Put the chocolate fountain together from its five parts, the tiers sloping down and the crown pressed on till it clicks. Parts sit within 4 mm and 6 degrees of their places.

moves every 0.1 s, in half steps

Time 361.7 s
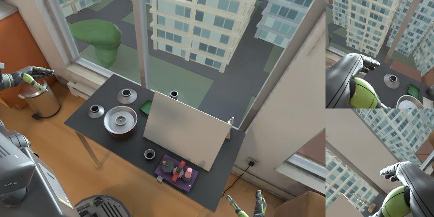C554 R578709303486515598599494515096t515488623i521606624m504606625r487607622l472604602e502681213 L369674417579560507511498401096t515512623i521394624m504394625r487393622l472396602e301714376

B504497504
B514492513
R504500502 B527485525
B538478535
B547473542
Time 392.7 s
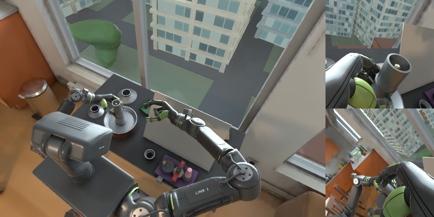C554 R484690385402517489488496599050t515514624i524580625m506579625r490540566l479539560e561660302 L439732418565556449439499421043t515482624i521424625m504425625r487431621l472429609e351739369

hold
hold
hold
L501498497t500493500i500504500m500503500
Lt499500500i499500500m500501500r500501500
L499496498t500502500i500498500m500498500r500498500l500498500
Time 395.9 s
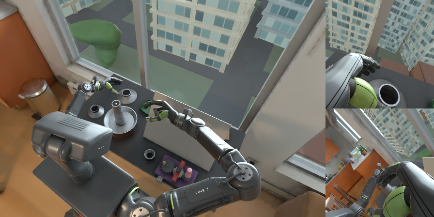C554 R483690385402517489488496599050t515514624i524580625m506579625r490540566l479539560e561660302 L429756482582557496495500400089t515505625i521401626m504403625r487401622l473403606e369740386

Lt500505499i496495499m501547473r501548482l503535502
Lt500506499i495495498m502546457r502555457l506556481
Lm505527459r502535452l506548456
Lm502508480r502513467l502522454
Lm500502493r501502488l501502472
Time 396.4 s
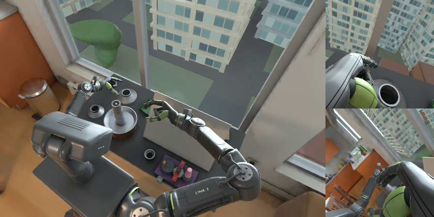C554 R483690385402517489488496599050t515514624i524580625m506579625r490540566l479539560e561660302 L429756482582557496495500400071t515512623i515395624m506456579r489459573l478463570e369740386

Lm500500496r501500497l500498490
Lr500499495
Lm500500497
Lr500500498
Lr500500499
hold
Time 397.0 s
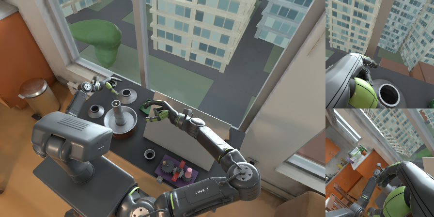C554 R483690385402517489488496599050t515514624i524580625m506579625r490540566l479539560e561660302 L429756482582557496495500400072t515512623i515395624m506456574r490460566l478461560e369740386

hold
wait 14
L509510497t500490502i500511502
L518522496
L521530495t500492501i500509501
L522530497500500500500t500496500i500505500
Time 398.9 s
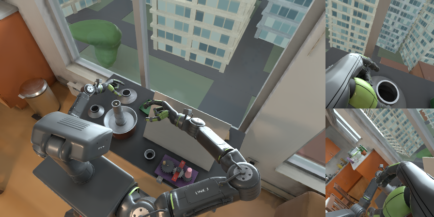C554 R484690385402517489488496599050t515514624i524580625m506579625r490540566l479539560e561660302 L432762481582557496495500400056t515502625i515406625m506456574r490460566l478461560e371741386

L522528497t500497500i500505500
L520524497t500496500i500505500
L514520497t500496500i500505500
L511514496i500505500
L507508496t500497500i500505500
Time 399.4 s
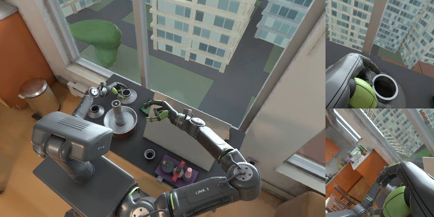C554 R484690385402517489488496599050t515514624i524580625m506579625r490540566l479539560e561660302 L437768481582557496495500400047t515497625i515414625m506456574r490460566l478461560e376743385

Lt500497500i500505500
Lt500496500i500505500
Li500505500
Lt500497500i500505500
Lt500497500i500505500
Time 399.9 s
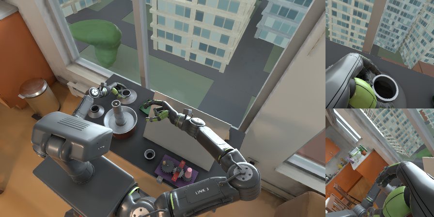C554 R484690385402517489488496599050t515514624i524580625m506579625r490540566l479539560e561660302 L437768481582557496495500400039t515493625i515421625m506456574r490460566l478461560e376743385

L499496498t500497500i500505500
Lt500501500i500501500
Lt500496500i500505500m500500499r500500499l501500499
Lt500491500i500509499m500500497r500500497l501500497
Lt501488499i501511498
Lm500500497r500500497l501500497
Lt500487499i501512498m500500497r500500497l501500498
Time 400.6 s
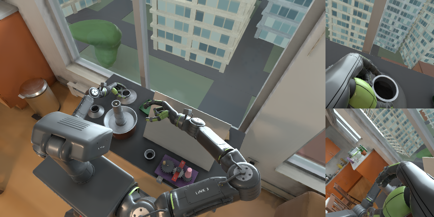C554 R484690385402517489488496599050t515514624i524580625m506579625r490540566l479539560e561660302 L437768481582557496495500400037t515491624i515423625m506456571r490460563l479461557e376743385

L499494498t501487499m500500497r500500497l501500498
L499478498500502500500m500500497r500500497l500500498
L499458498500504500500m500500497r500500497l500500498
L501440497500506500500
L501428496500510500500m500500497r500499497l500499498
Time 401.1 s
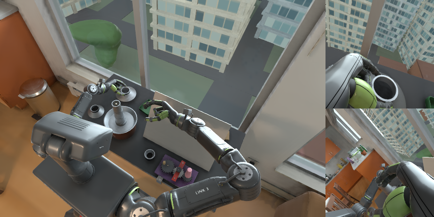C554 R483690385402517489488496599050t515514624i524580625m506579625r490540566l479539560e561660302 L437761481582557494492499400036t515491624i515423625m506456567r490460559l479461554e374741387

L500410494500514500500
L501400489500516500500
L502396480500516500500m500499498r499499499l500499499
L502394474500516500500
L502394468500516500500
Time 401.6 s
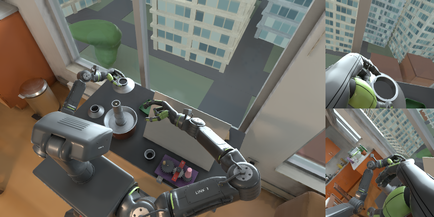C554 R483690386402517489488496599050t515514624i524580625m506579625r490540566l479539560e561660302 L437736477580558483479500402037t515491624i515423625m506455563r490458557l478459552e369733393

L501400460500516500500r500499499l500499499
L502406451499518498500
L502410442499518498500
L502416432500518500500
L503426423500516500500
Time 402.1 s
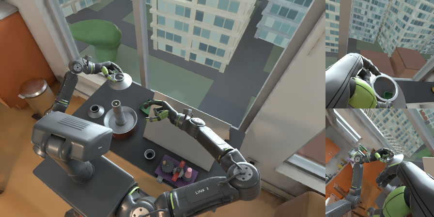C554 R483690386402517489488496599050t515514624i524580625m506579625r490540566l479539560e561660302 L437709461576558469463500407037t515491624i515423625m506455563r490458556l478458551e363726397

L504438412499516498500
L504452406499518498500
L503468402500518500500t500488500r500499500
L503480404500516500500
L503492410499514498500
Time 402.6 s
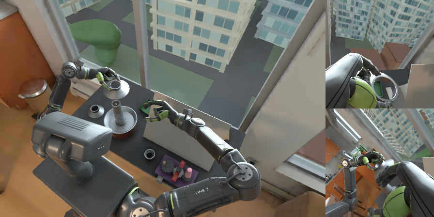C554 R483690385402517489488496599050t515514624i524580625m506579625r490540566l479539560e561660302 L437700435571558459450500413037t514491625i515423625m506455563r490457556l478458551e357726393

L504502418497514499500
L503510429498514501500e500524475
L503514440500510500500e501526472
L502518455499508498500
L500522468500506500500
